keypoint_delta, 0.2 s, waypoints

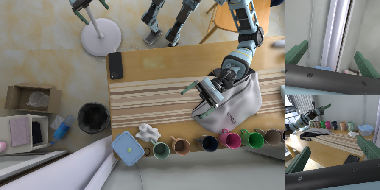R -208 843 491, 68 8 -73, -73 -7 -68, 110. L 206 785 72, -79 -27 -56, -58 2 81, 110. Camera 1861, 0 99 14, 100 0 0

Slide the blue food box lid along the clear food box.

R500500500 L461506486513463490509515492
